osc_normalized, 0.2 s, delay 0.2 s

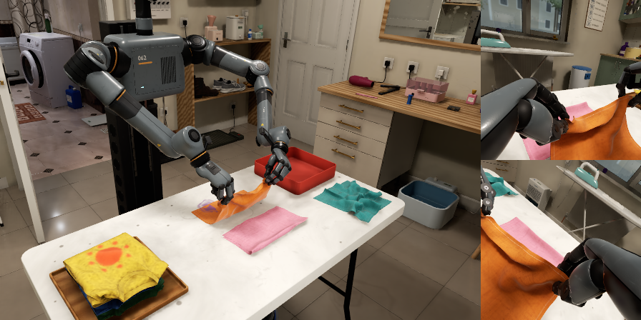R 651 -119 120, -1 14 -99, 98 19 2, 0, tips 17 42 122, 24 57 124, 6 55 123, -14 43 56. L 659 88 117, 0 -75 -67, -96 19 -22, 0, tips 17 -44 121, 24 -57 125, 6 -53 123, -14 -43 56. Base. Camera 1385 -797 735, -63 65 -43, 70 71 4

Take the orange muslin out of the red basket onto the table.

[-0.041, -0.002, -0.013, 0.007, -0.042, -0.015, 1.00, 0.000, 0.000, 0.000, 0.000, 0.000, 0.000, 0.000, 0.000, 0.000, 0.000, 0.000, 0.000, -0.051, 0.001, -0.004, 0.025, -0.062, -0.009, 1.00, 0.000, 0.000, 0.000, 0.000, 0.000, 0.000, 0.000, 0.000, 0.000, 0.000, 0.000, 0.000, 0.000, 0.000, 0.000]
